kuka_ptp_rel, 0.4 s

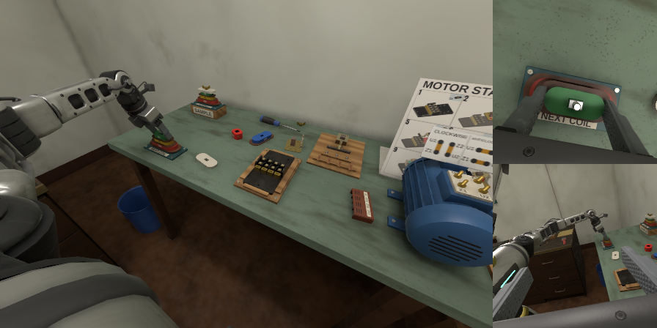R joints 50 32 5 110 -54 90 -20, 352 -155 380, -10 99 -7, 99 10 -3, 110. L joints 67 82 -65 62 -86 69 -20, 449 635 70, 38 0 -93, 3 -100 1, 69. Torso joints 327. Base. Head 33 39. Camera 112 46 411, 65 42 -63, 54 -84 0

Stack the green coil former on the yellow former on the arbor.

L: PTP_REL {A1 0.22, A2 -0.30, A3 0.05, A4 -0.39, A5 -0.21, A6 0.58, A7 -0.04}
L: GRIP(104.0)
